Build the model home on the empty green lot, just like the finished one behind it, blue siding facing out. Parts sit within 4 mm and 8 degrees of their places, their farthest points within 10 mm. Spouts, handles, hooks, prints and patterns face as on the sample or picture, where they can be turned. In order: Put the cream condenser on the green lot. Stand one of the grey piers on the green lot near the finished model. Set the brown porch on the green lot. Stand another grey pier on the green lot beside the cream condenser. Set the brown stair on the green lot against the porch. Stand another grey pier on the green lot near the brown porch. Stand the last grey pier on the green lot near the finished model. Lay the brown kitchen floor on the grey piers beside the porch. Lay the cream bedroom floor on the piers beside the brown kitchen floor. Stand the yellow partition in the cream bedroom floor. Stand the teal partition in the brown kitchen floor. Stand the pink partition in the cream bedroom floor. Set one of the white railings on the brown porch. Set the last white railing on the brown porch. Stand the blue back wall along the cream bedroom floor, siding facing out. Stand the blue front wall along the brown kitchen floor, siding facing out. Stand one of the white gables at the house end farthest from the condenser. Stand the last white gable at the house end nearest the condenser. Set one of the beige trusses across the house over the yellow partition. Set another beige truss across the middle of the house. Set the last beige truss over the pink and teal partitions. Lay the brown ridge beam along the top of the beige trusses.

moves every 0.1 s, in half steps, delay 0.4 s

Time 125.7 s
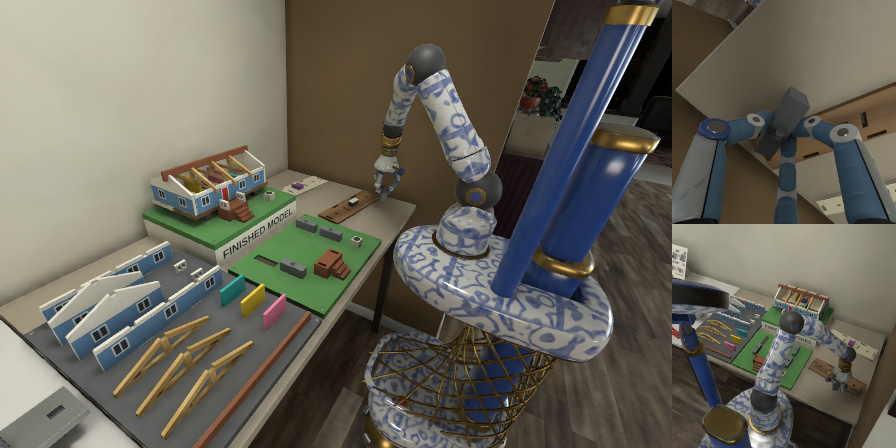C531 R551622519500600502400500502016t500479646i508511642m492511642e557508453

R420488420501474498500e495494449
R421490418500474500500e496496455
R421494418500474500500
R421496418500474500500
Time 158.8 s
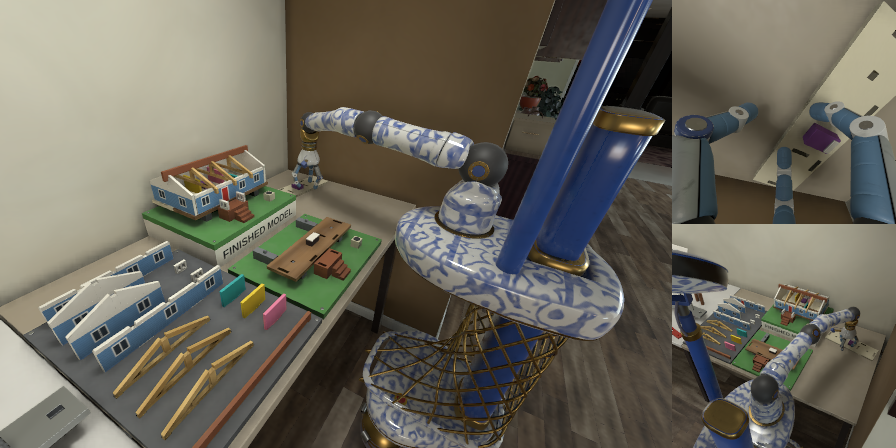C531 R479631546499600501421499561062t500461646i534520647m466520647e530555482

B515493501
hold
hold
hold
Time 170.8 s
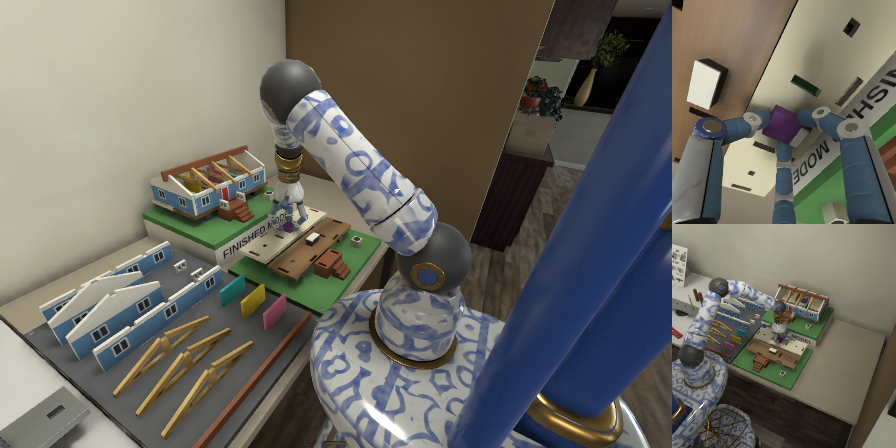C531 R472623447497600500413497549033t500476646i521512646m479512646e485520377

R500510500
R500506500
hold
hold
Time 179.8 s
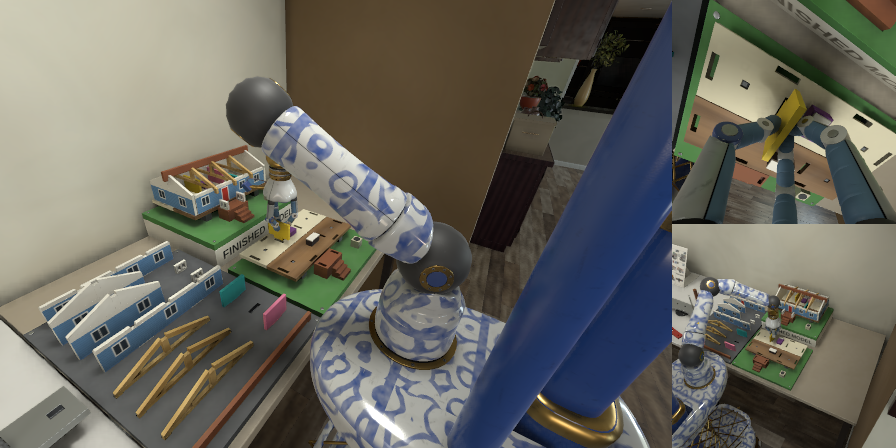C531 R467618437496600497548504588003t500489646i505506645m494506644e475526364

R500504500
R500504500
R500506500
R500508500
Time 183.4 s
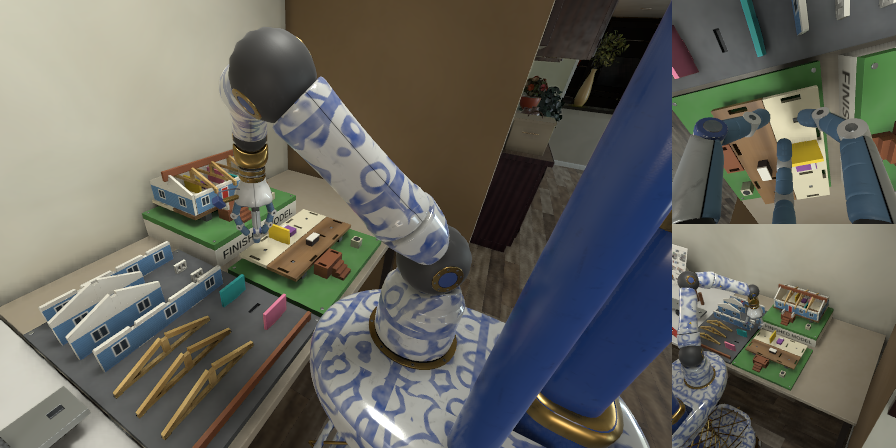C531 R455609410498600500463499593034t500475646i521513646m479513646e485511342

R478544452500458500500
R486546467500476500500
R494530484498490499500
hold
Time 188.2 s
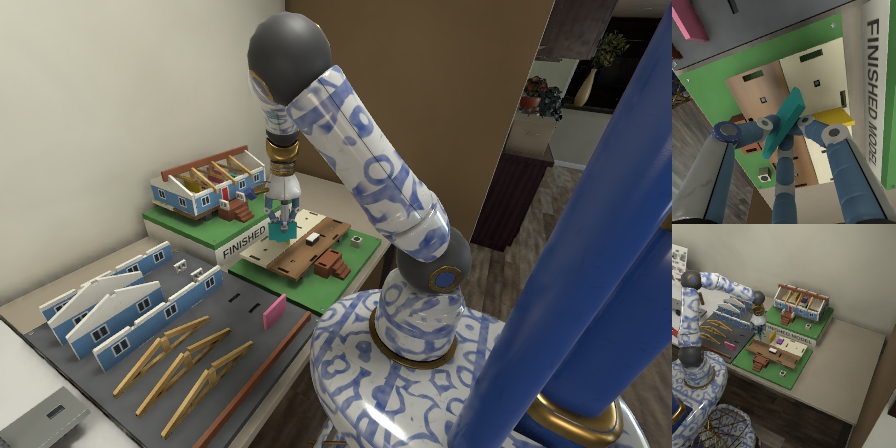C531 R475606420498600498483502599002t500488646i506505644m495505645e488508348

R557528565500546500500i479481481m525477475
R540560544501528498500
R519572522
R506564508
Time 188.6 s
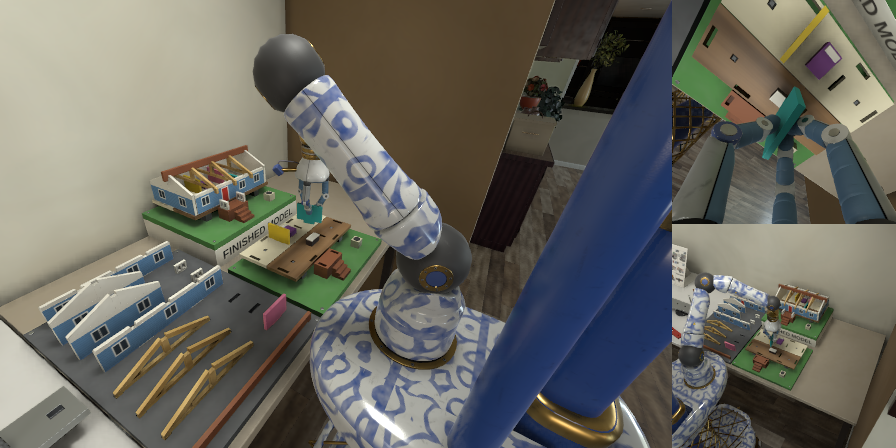C531 R491603439498600497532504595002t500488646i506505644m495505645e486512363

R500538500502500501500
hold
Rm524477475
hold
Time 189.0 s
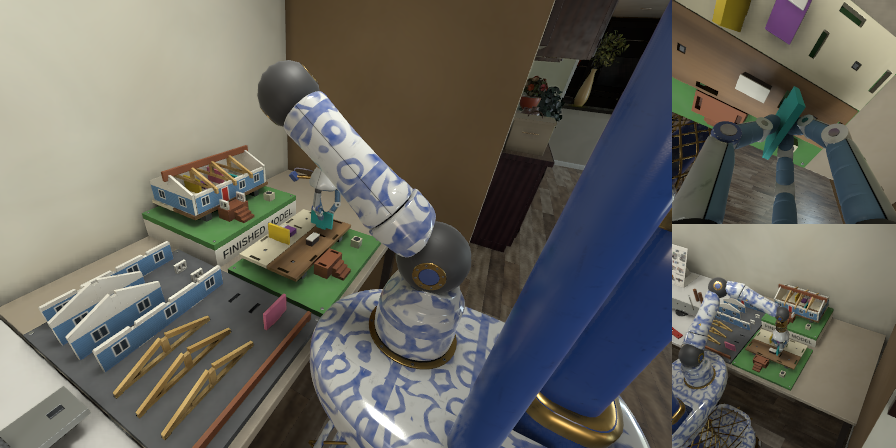C531 R498615448498600496549504587002t500488646i506505644m495505645e484521376

Ri480481482
hold
R500502500502500501500
R498504499505500497500m523476475
R498506499505500497500
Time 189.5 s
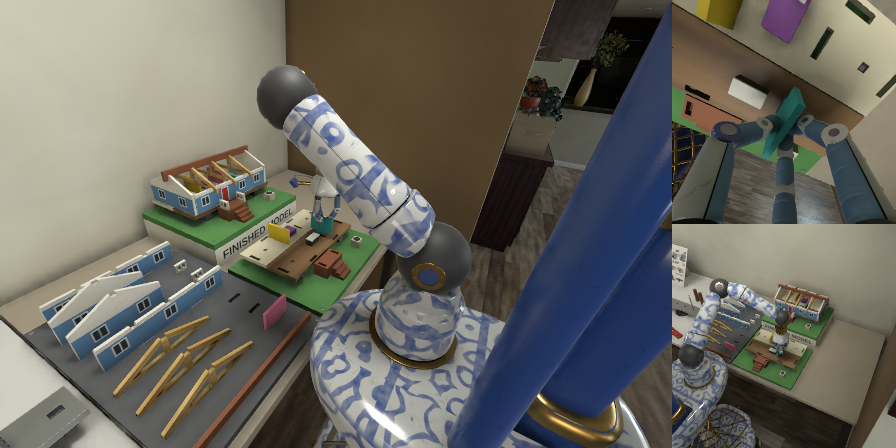C531 R498618447498600497549504587002t500488646i506505644m495505645e483522377

hold
R500504500
R500506500t500527482i481482482
R500508500
R502508501
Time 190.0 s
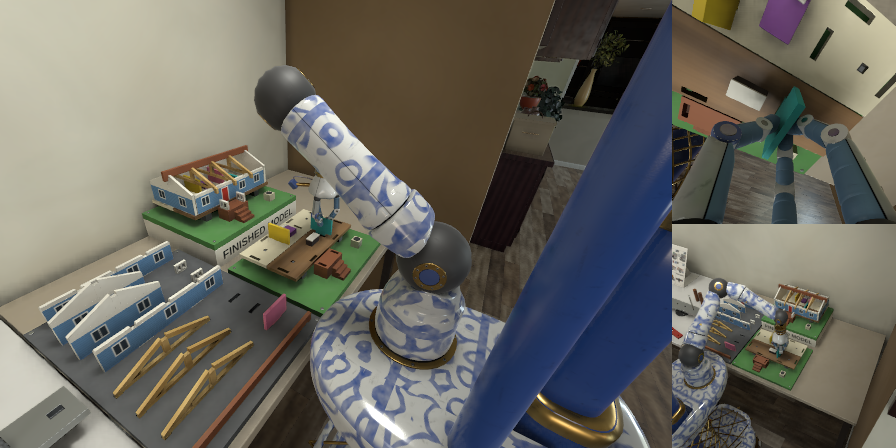C531 R498619447499600499549501587002t500487646i506505644m495504645e483522376

R500510500i482481483m522476476e493510502
R500512500
R500514500
R500514500
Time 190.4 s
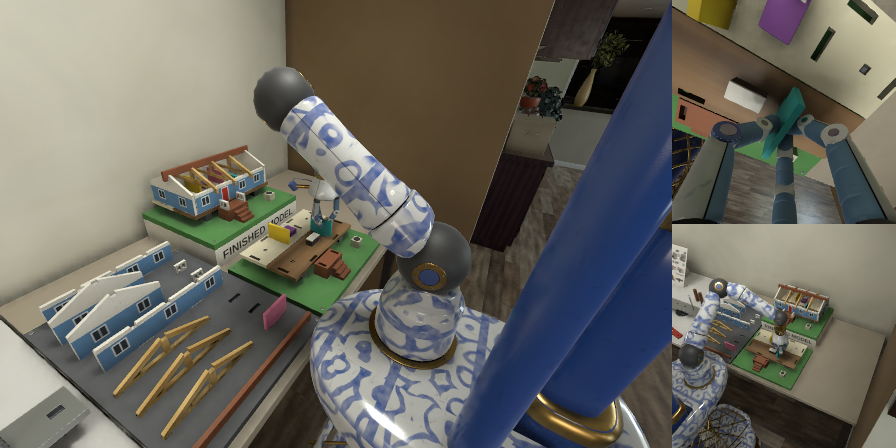C531 R498620447499600499549501587002t500487646i506505644m495504645e482523376

hold
hold
R500504500t500518490i488490491m516487487
R498502499t500503499i498498499m503497499
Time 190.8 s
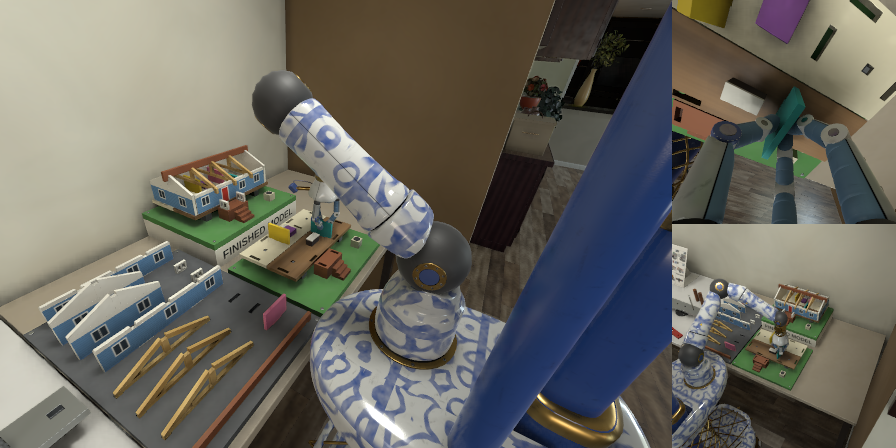C531 R498622448499600499549501587002t500487646i506504644m495504645e481524377

R500500500t500499500i501500500m499500500
Rt500498500i501500500m499500500
R500502500t500499499i501500499m498500499
Rt500498499i502501499m498501499
R500498500t500493500i508504501m490505500
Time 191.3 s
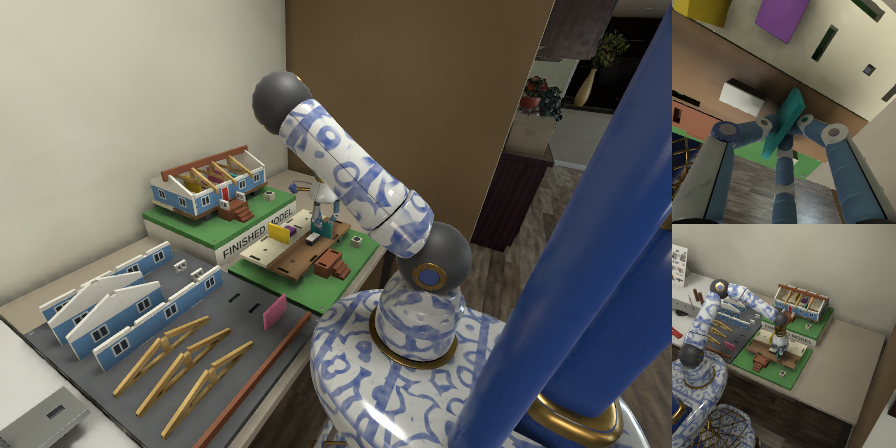C531 R498622448499600499549501587004t500487646i507505644m494505646e481524377

R500490500t500487500i515507502m483508500
R501476502t500491501i512506503m486506501
R502464501500498500500t500497501m493503501
R495452486500492500500
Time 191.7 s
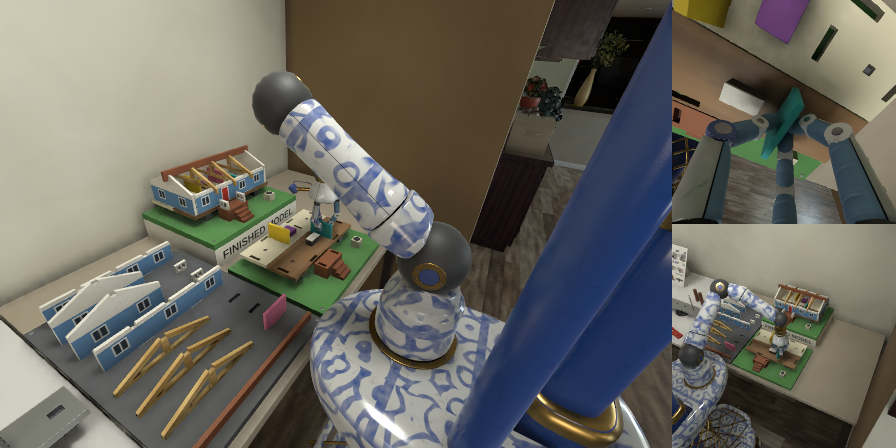C531 R498622448499600499549501587009t500483646i509506644m492506645e481524377

R490446468500482500500
R479458438500462500500e512456435
R472474412500442500500e516450417
R464488395500432500500
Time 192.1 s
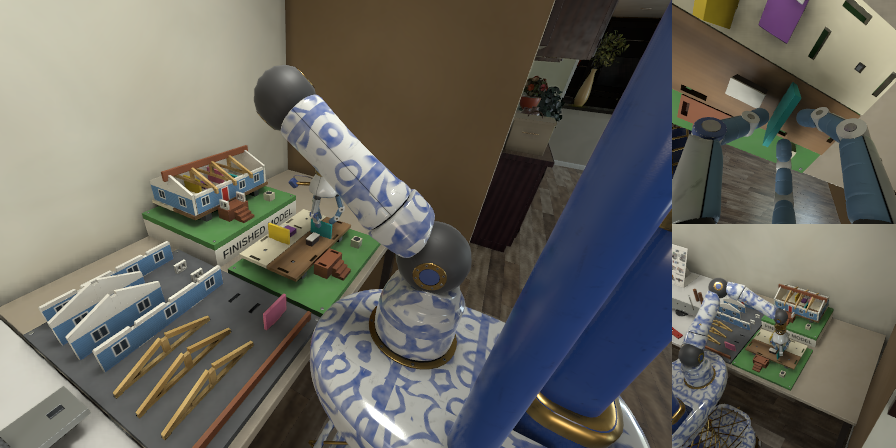C531 R498616448499600499548501588035t500474647i521512647m478513646e483522376

R464496391499432498500
R464502389499434498500
R463504386498434499500
R463508386498436499500e552464429
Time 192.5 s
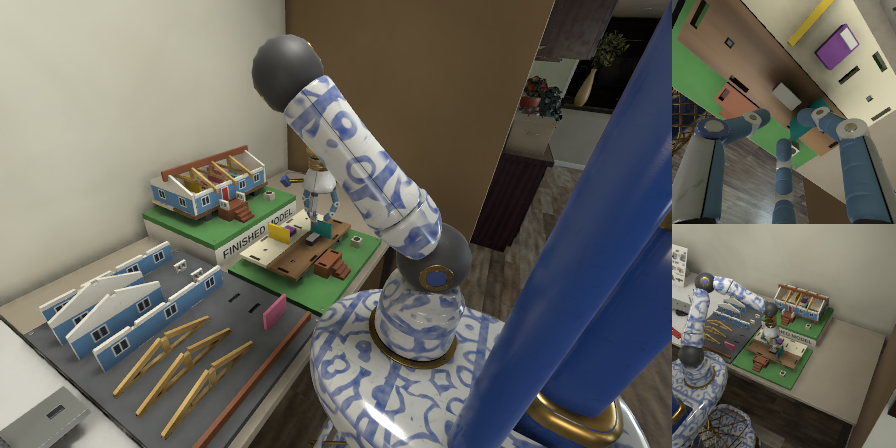C531 R493609433499600500518500598034t500475647i521513647m478513647e486513362

R463512386498436499500e550472437
R462518388498434499500e549476449
R465522391498434499500e544480462
R466532395498436499500e533488472
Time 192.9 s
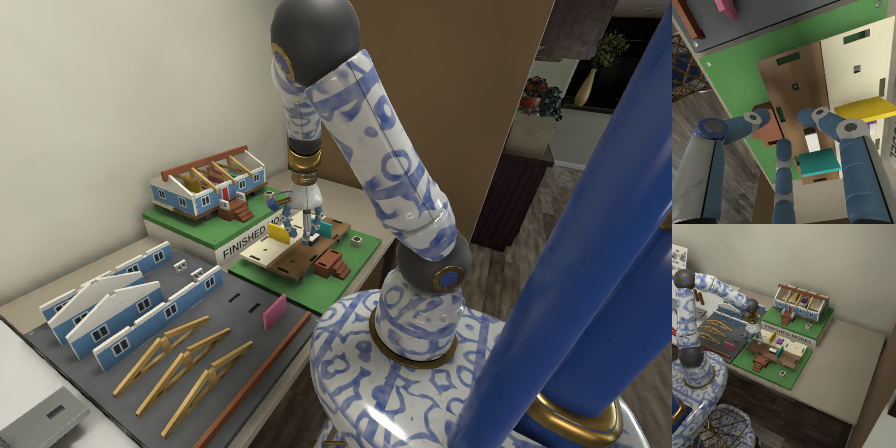C531 R486609409499600500469500595034t500475647i521513647m478512647e496502344

R468538404498442499500e516496479
R476544427498458501500e493504488
R486542453498476501500
R494528478
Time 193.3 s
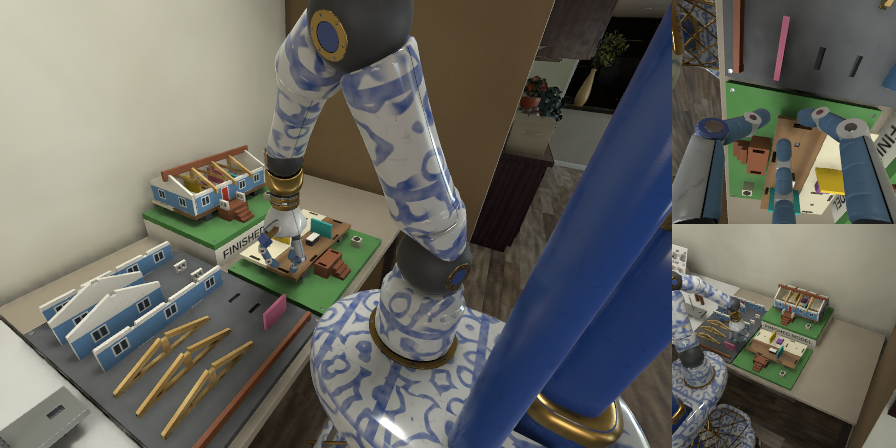C531 R478613385500600500428500570034t500475647i521513647m478512647e506497333

hold
hold
R499500502500500500500
hold
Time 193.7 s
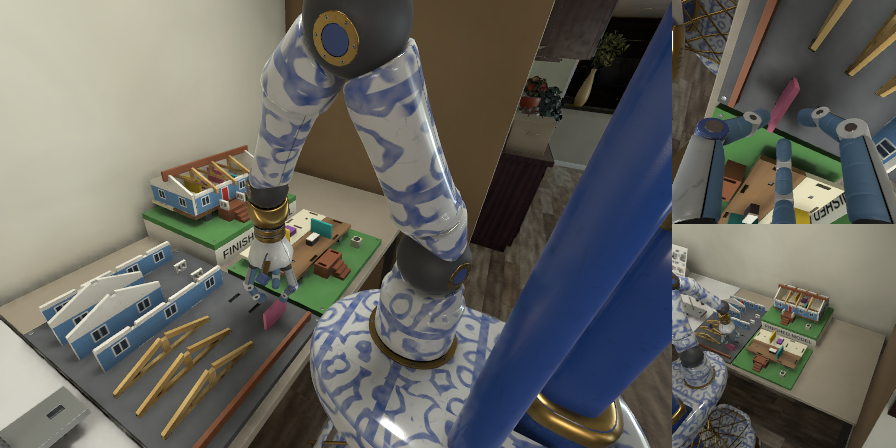C531 R474622371500600500412500548034t500475647i521513647m478512647e505497329

R500502500t500504500i497498500m502499500
R502512501t500506500i495497500m504498500
R501522502t500506500
R499530502t500506500i495497500m504498500
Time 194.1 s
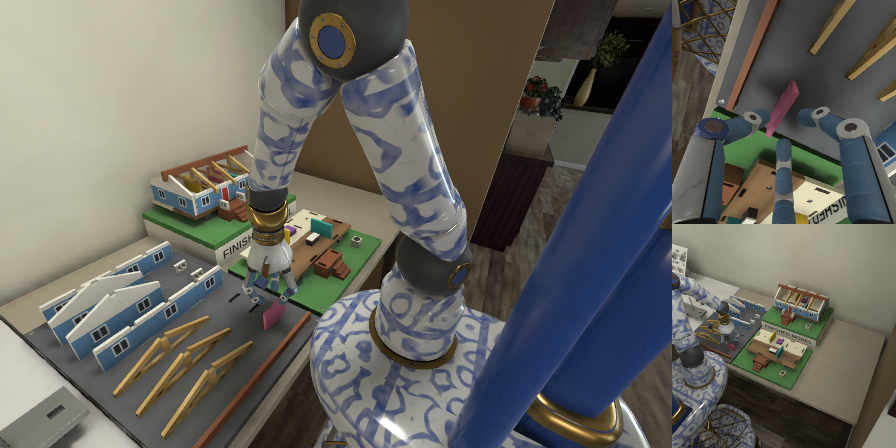C531 R474623371500600499412500548034t500475647i521513647m478512647e504498329

R500532500t500506500i495497500m504497500
R502530501t500506500i495497500m504497500
R500522500t500506500i495497500m504497500
R500512500t500506500i495497500m505498500
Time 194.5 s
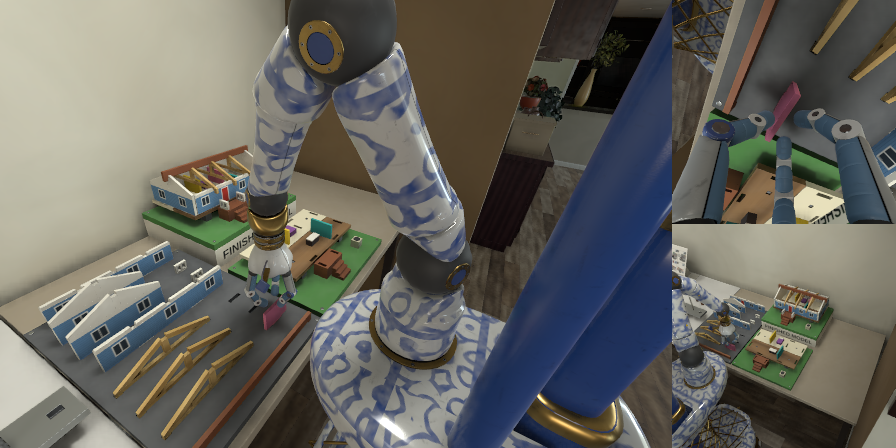C531 R474626371500600500412500548025t500481647i517510647m481511647e502499330

Rt500500499i500499499m505498500
Rm505497500
Rm506496499
Rm506496499
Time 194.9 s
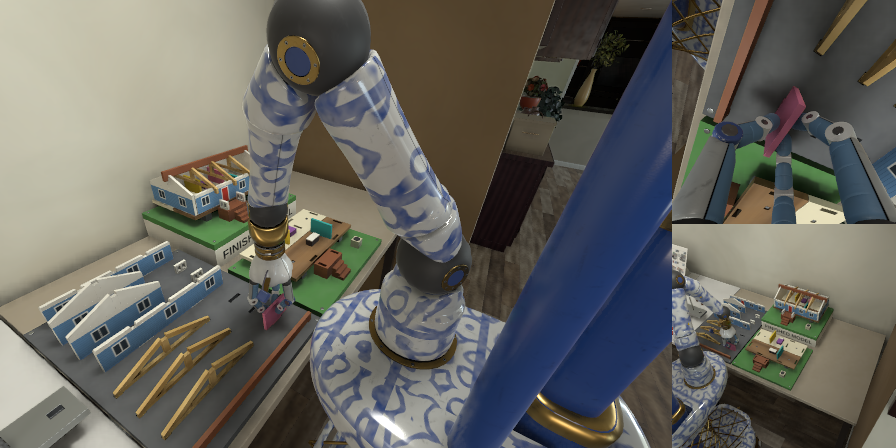C531 R474632371500600500412500548013t500487647i512508647m486508647e497502332

Rm506496499
Rm506496499
Rt500505498i494497497m508495495
Rt500516492i482490489m520488485
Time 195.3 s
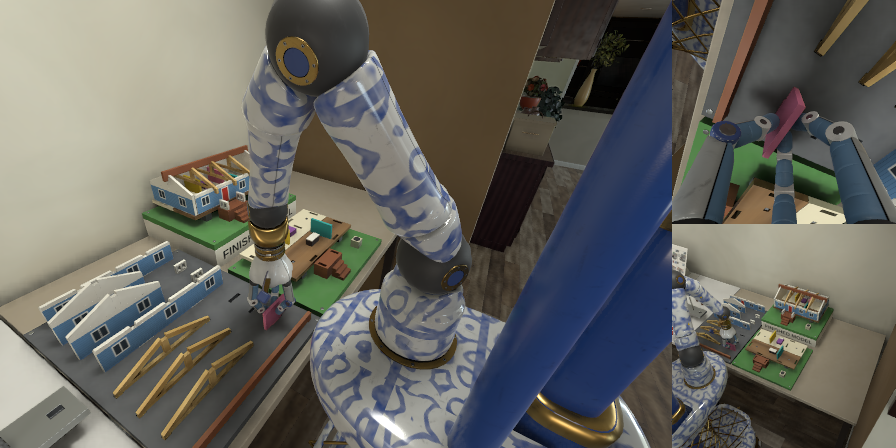C531 R474632371500600499412500548011t500486647i512507646m490507648e497502332

Rt500524485i472484478m530482473
Rt500526483i473484478m530480471
R500496500i476484479
R500486500m528480473
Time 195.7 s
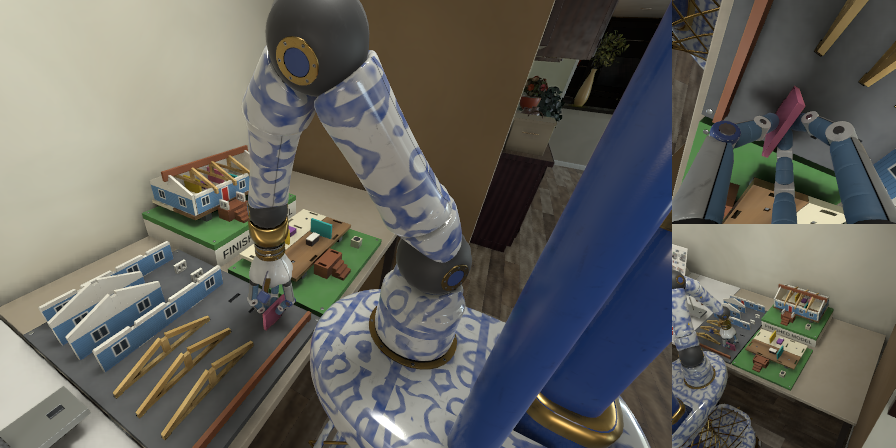C531 R474632371500600500412500548008t500486647i511506645m493506648e497502332

R500472500i477484480
R500454500t500525484
R500436506499502502500
R501418527500514500500e556474491
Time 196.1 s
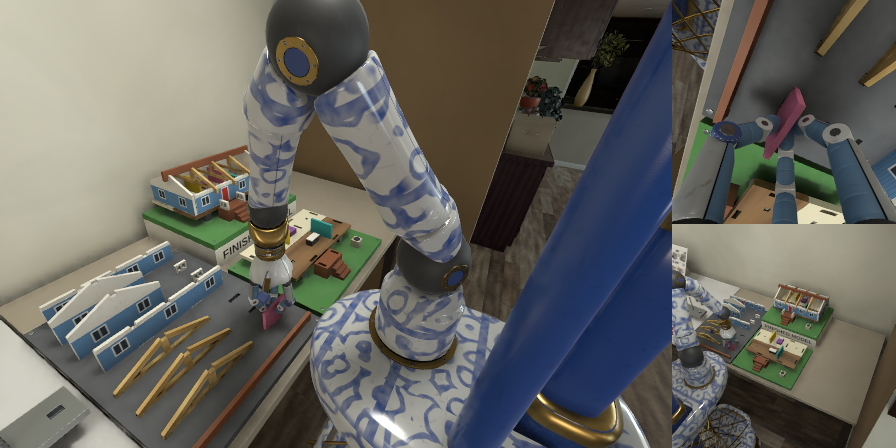C531 R474631371500600500413500548002t500488645i507505643m495505646e498501332

R504410555500530500500i477483480m527479473e545480496
R505420582500548500500
R507436603500562500500
R507454618501566498500
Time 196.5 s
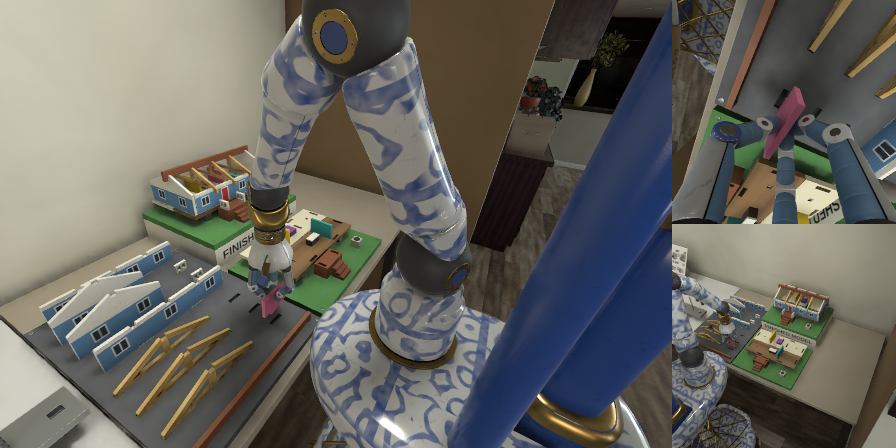C531 R474620372499600499413500550002t500488645i507505643m495505646e505497331

R508466624501566498500
R509480627500566500500m527478473e419544555
R508490629500564500500
R507500626500562500500
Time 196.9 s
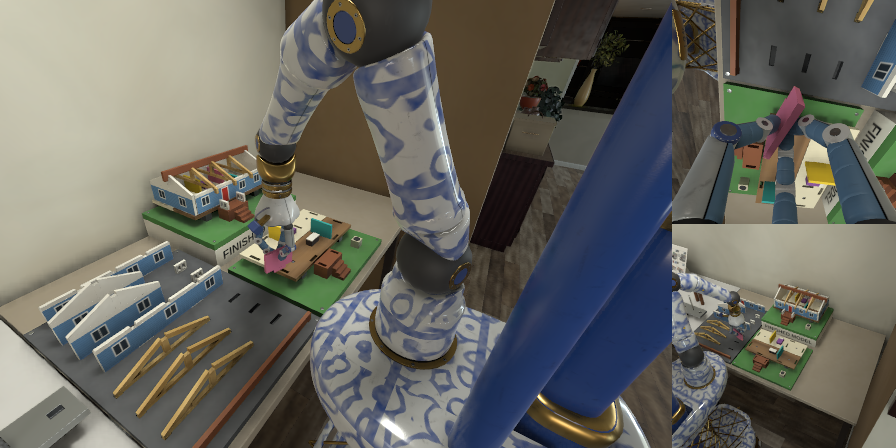C531 R475605391499600499437500578002t500488645i507505643m495505646e509495332

R509508627500562500500
R509518625500564500500i478483481m526478474e445568597
R508528622502566501500e454574599
R506542616502564501500e469576597
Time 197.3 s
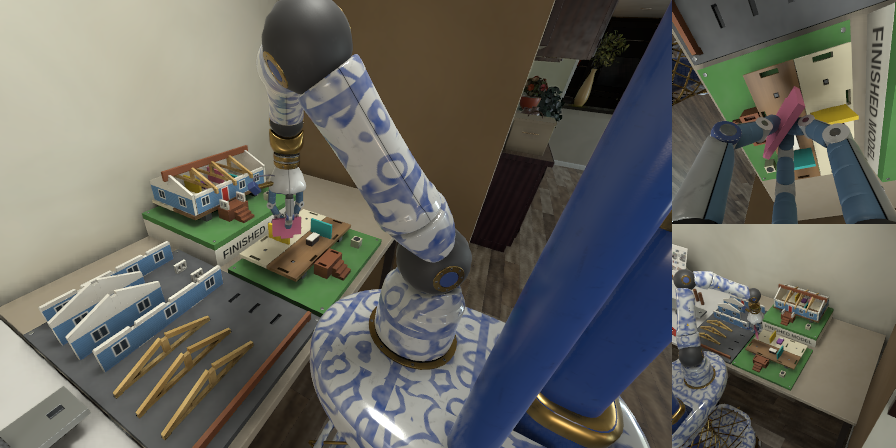C531 R477601421499600498485502599002t500488645i507505643m495505646e490506348

R506552605502556501500e481576594
R504558576502538501500
R502556546502520501500
R499534520
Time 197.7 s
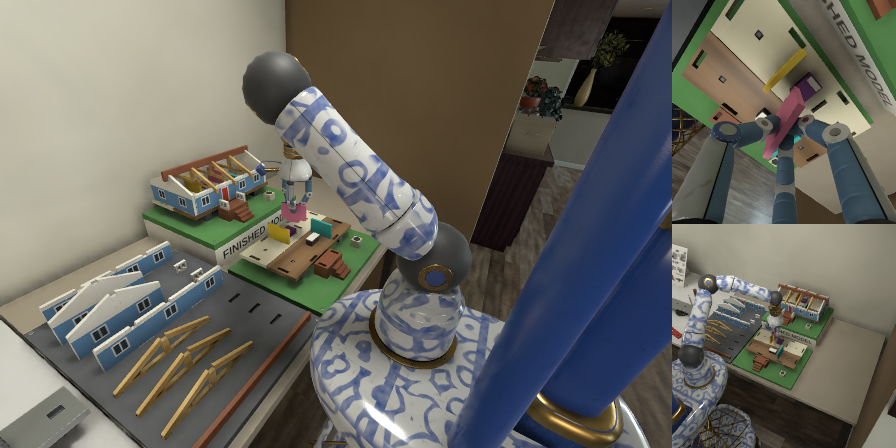C531 R478605444499600497527503596002t500488645i507505643m495505646e482517364

R500512506t499526483i479483482m525477474
R498500499
R498498499501500502500
R498500499
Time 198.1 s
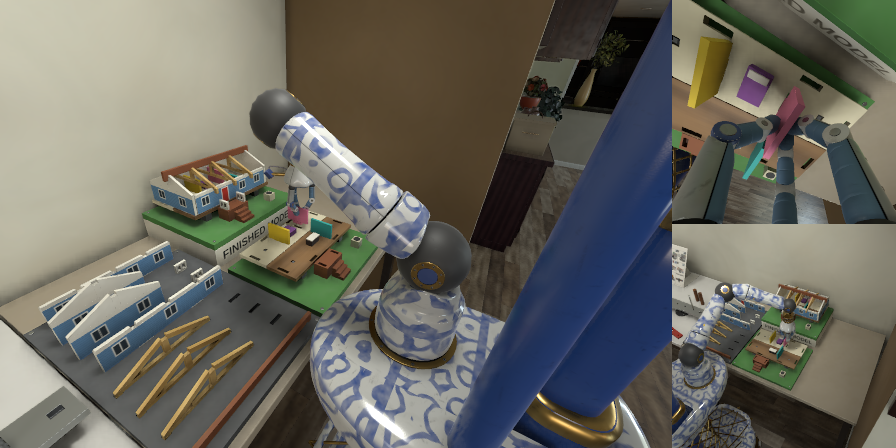C531 R479617458499600497549503587002t500488645i507505643m495505646e479531381

hold
hold
R500504500502500499500
R500508500503502497500t499526482i480483482
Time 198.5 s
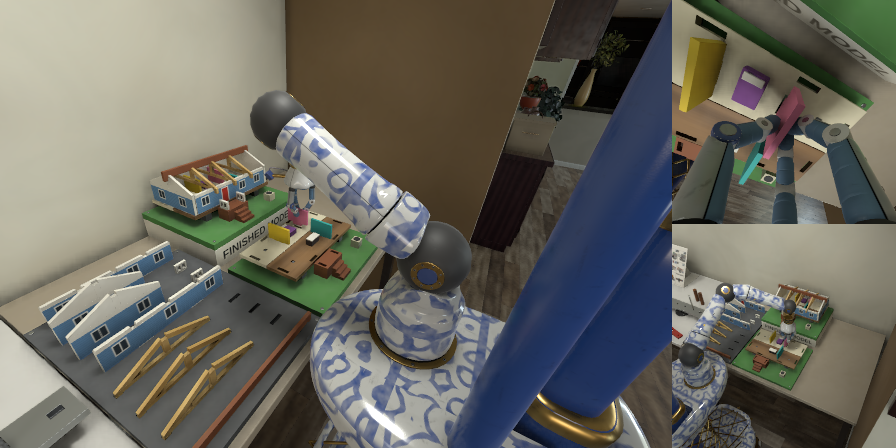C531 R479617458498600498549503587002t500488645i507505643m495505646e479532381

R499510498
R500510500501500498500
R500510500
R500510500t499526482i481483483m524476474
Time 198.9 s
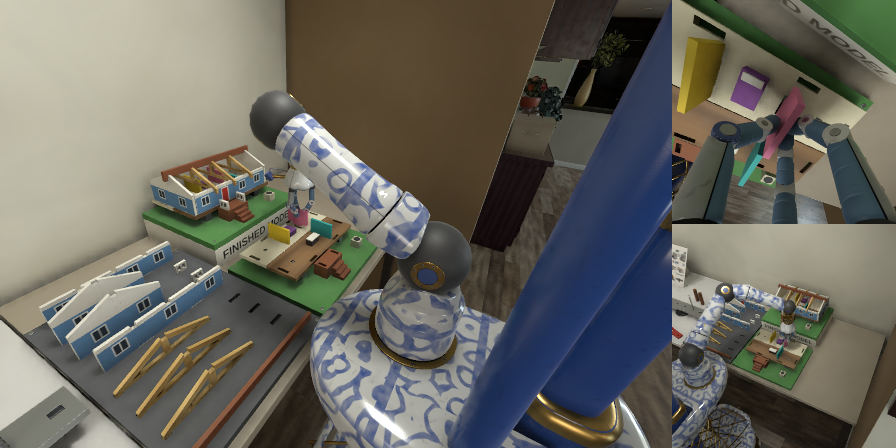C531 R479618458499600499549502587002t500488645i507505643m495505646e479532381

R500510500
R502512501
R500514500
R500512500
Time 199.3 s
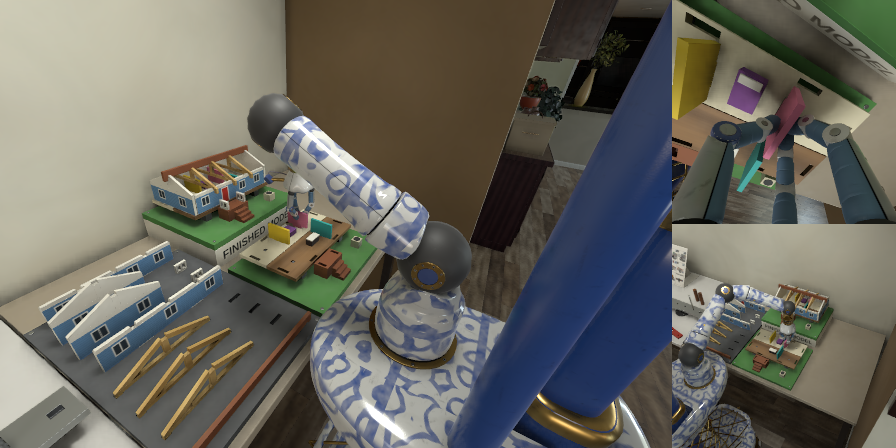C531 R479620458500600499550501587002t500488645i507505643m495505646e478533381

hold
Rt499527482i482483484m524476475
hold
Rt499524484i482487486m524480477
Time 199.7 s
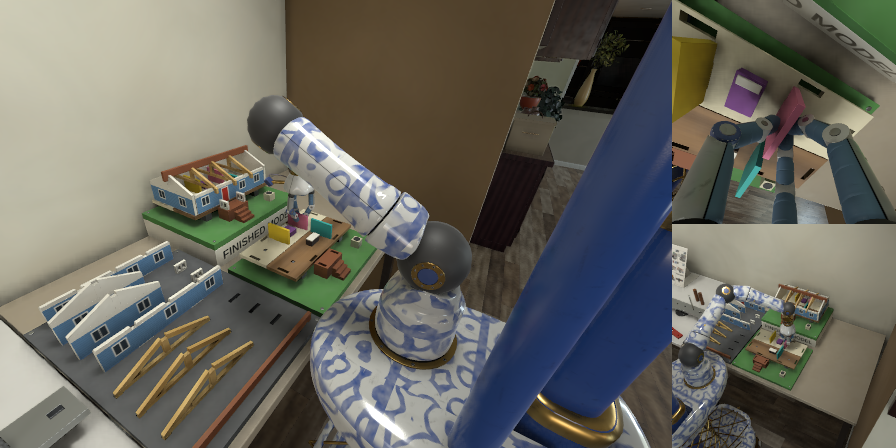C531 R479622458500600500550501587002t500488645i507505643m495505645e478534381

R500506500t500512494i492492495m511490492
R500502500t500499500i500499500m500499500
R500500500t500499500i501500500m499500500
Rt500499500i501501500m499500500
Rt500499499i502501499m498501499
Rt500497499i503502499m497501499
R500498500t500489500i512506501m485507499
R500494500t500488501i514506503m482508500
R501480502t500493501i510504503m486506501
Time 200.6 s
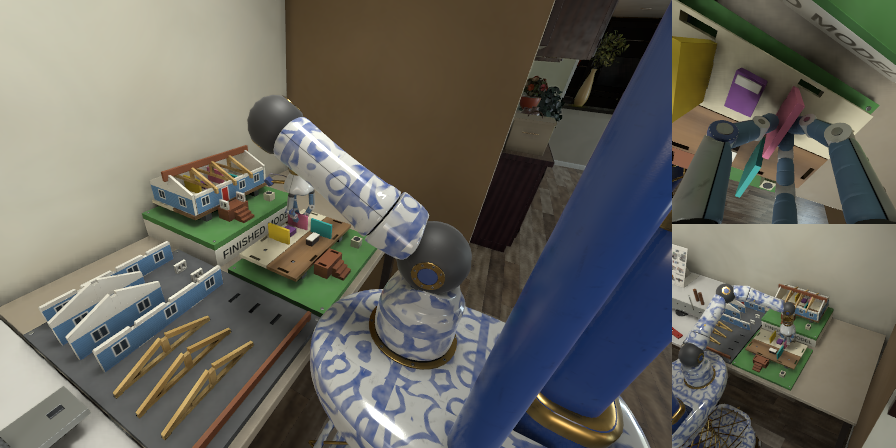C531 R479622458500600499550501587007t500485646i508506644m493506646e478534381

R501468502t500499501m495502501
R497452497500496500500e503484488
R487440488500492500500m501499501
R465442470500474500500
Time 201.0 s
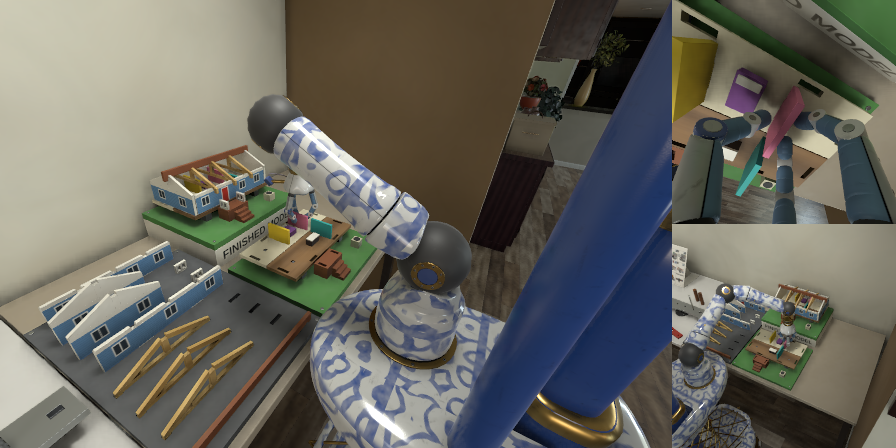C531 R479621458500600499550501587031t500474646i519511645m480512645e478534381

R442456447498454499500
R425472432498440499500
R418484428500436500500e492478440
R417492425500434500500e491484442
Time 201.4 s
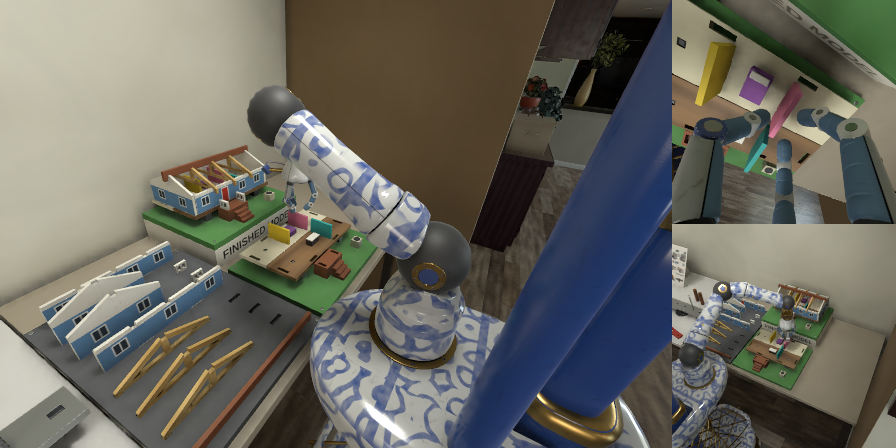C531 R477611457500600500546500589034t500475646i521512646m478513646e479530379

R415500423500438500500e492488446
R415506423498440499500e492494452
R415512423498442501500e493500459
R415518425499442502500e492504462
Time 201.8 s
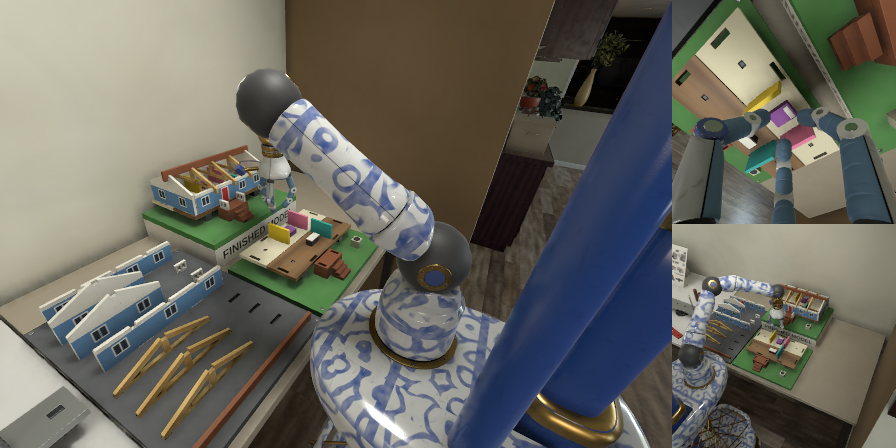C531 R461605442500600500503500600034t500475646i521512646m478513647e478523367

R417524425499442502500e489508466
R419532426500440500500
R420542428500438500500
R427552434499444502500
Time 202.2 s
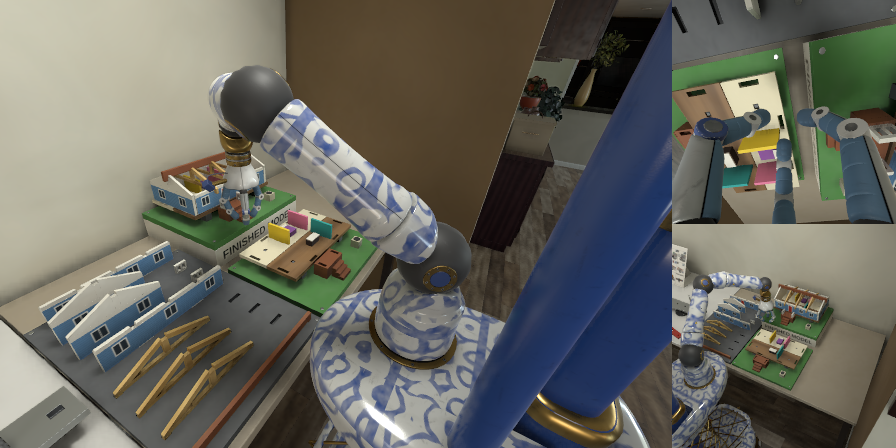C531 R443607426500600500460501592034t500475646i521512646m478513647e476522356

R437562443499452502500
R453566458499468502500
R472560474499484502500e479536494
R487540488499494502500
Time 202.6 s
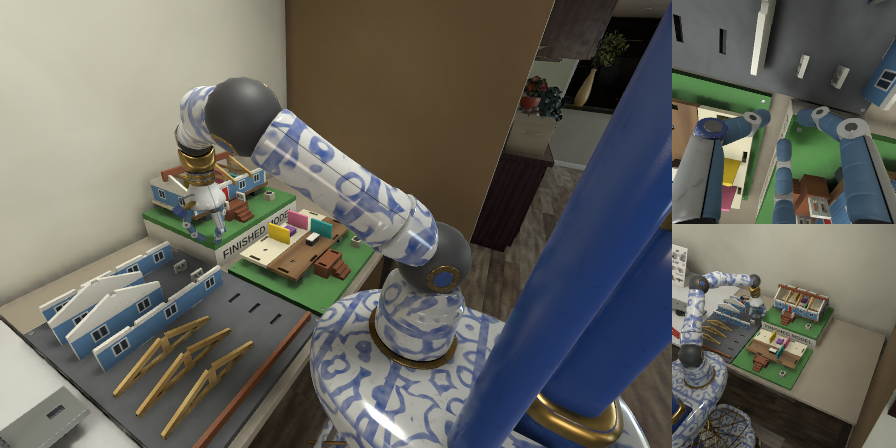C531 R426614410500600500424500565034t500475646i521512646m478513647e473525350

hold
R500502500
hold
Rt500501500m501499500
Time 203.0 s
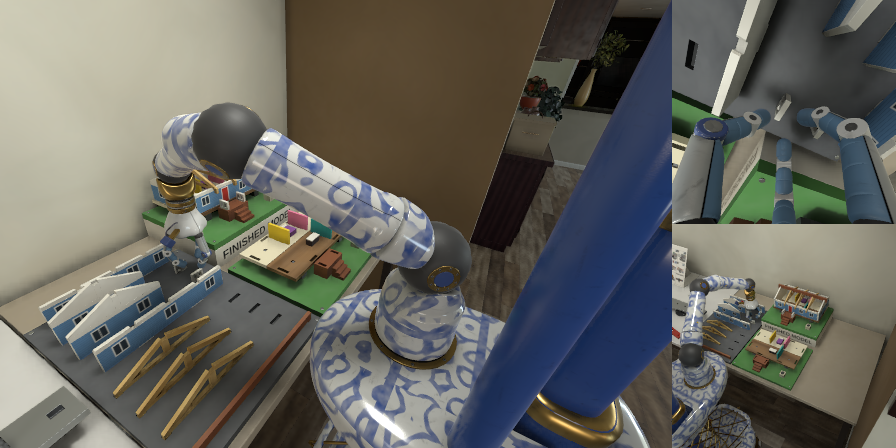C531 R417628402500600500413500549034t500475646i521512646m478513647e469532348

R502510501t500505500i496498500m505497500
R502526501
R502536501t500505500i496498500m505497500
R502534501t500505500i496498500m505497500
R502522501t500505500i496498500m505497500
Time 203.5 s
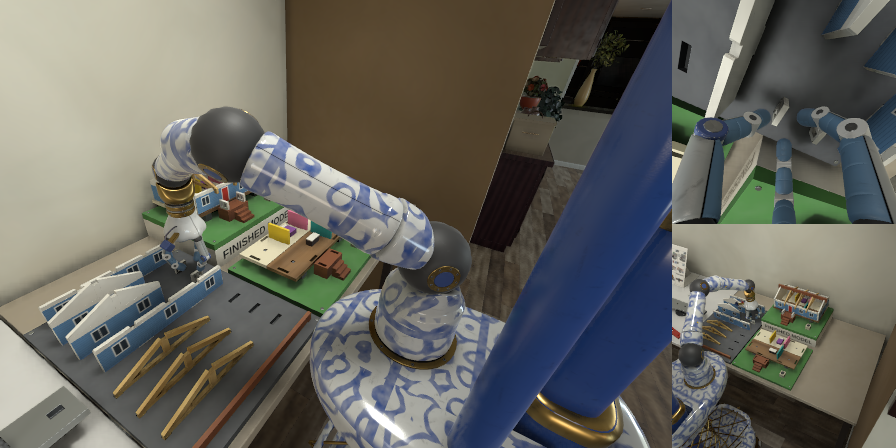C531 R417628402499600500413500548034t500475646i521512646m478513647e468533348

R500508500t500505500i496498500m505497500
Rt500505500i496498500m505497500
Rt500505500i496498500m505497499
Rt500499500i496497500m503498499
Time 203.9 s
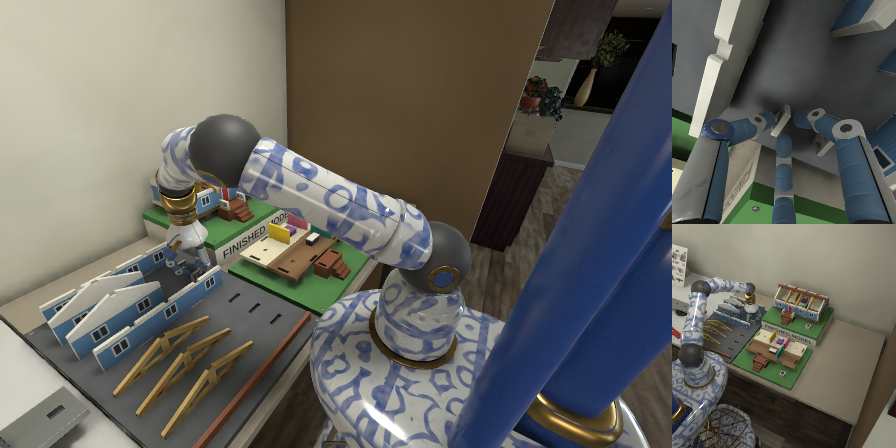C531 R417635402499600500413500549022t500481646i517510646m484509647e467536348

Rt500499500i495497500m501499499
Ri495497499
Ri494497499
Ri494497499
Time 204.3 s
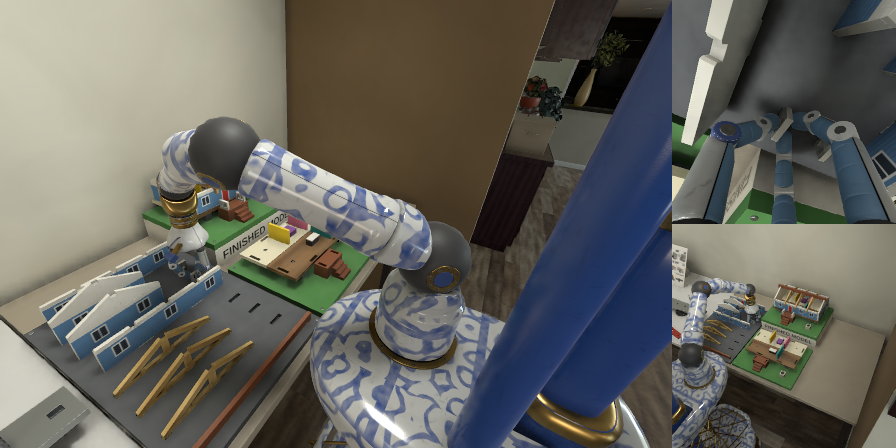C531 R417636402499600500413500549013t500486647i513508647m488507647e467537349

Rt500501499i495497500
Rt500504499i498498499m503498499
Rt500514493i486491489m516491490
Rt500524487i475484478m526485480
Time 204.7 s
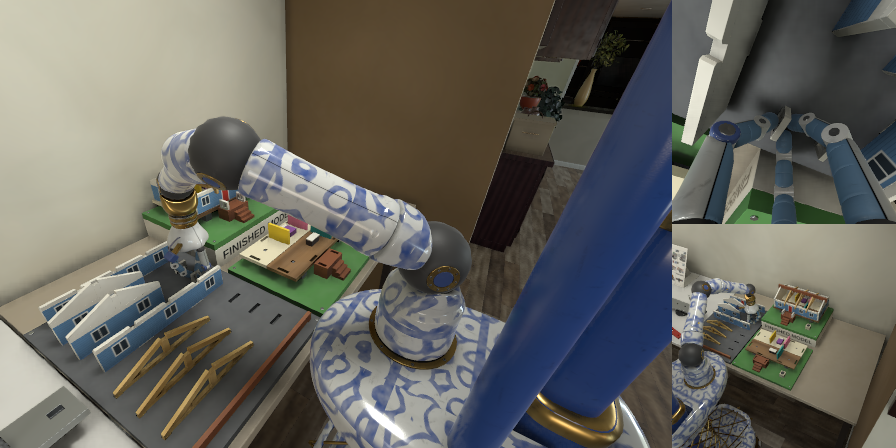C531 R417636402499600500413500549010t500484647i509506647m489506647e467537349

Rt500528482i471481471m530483473
Rt500526483i472482473m528484475
Rt500526483
Rm527484476
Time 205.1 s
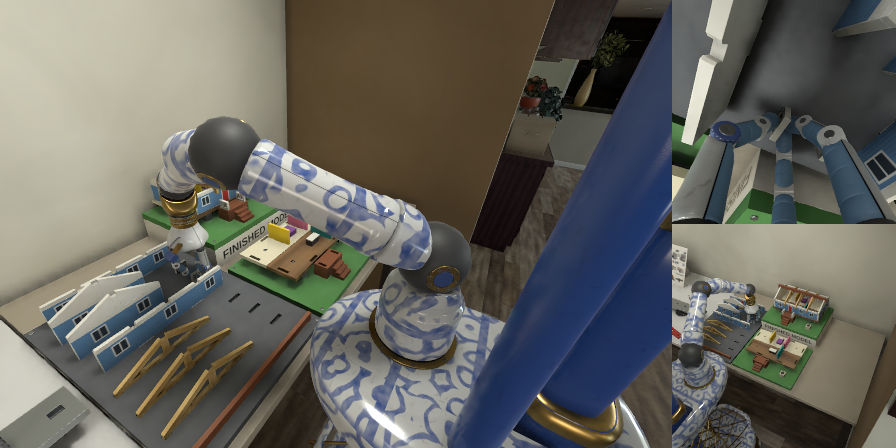C531 R417636402499600500413500549005t500486647i505505646m492505646e467537349

hold
hold
R499490502
R500476500
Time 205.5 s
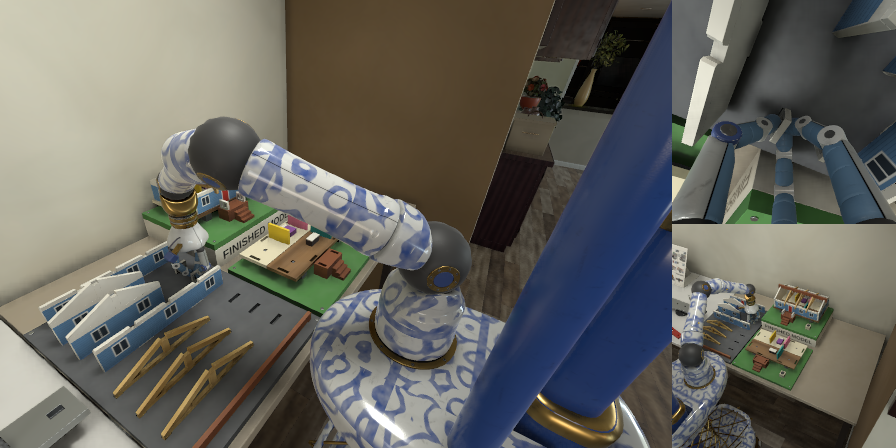C531 R417636402499600500413500549001t500488646i504504645m494504644e467537349

R510460501500504500500
R522448502500512500500
R550442507498528501500
R580440509495546503500e536440483
R602448513493560504500
